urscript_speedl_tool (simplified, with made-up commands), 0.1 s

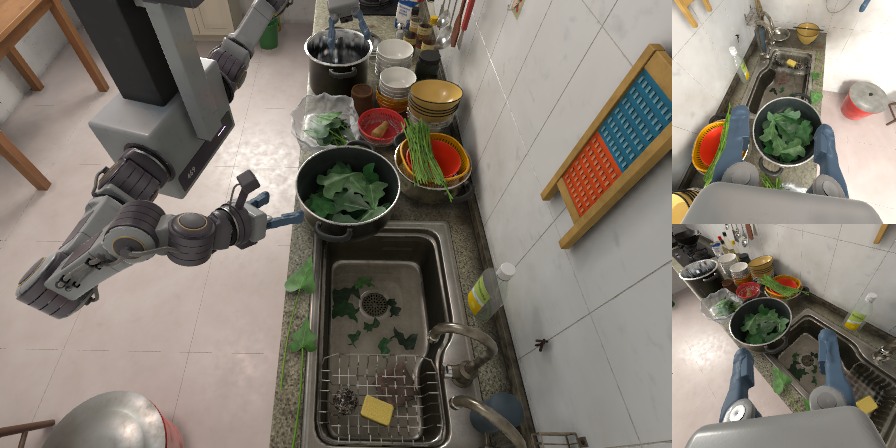R -100 525 399, 61 45 66, 78 -16 -61, 72. L 31 467 862, 15 56 -82, -97 23 -3, 72. Base. Camera 977, 0 82 57, 100 0 0

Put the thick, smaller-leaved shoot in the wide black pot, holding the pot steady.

right: speedl(in_tool([-0.060, 0.136, 0.119, -0.53, 0.29, -0.28]), a=5)
right: rq_move(0)
left: speedl(in_tool([0.000, 0.000, 0.000, 0.00, 0.00, 0.00]), a=5)
left: rq_move(0)
set_base([0.000, 0.000, 0.00])
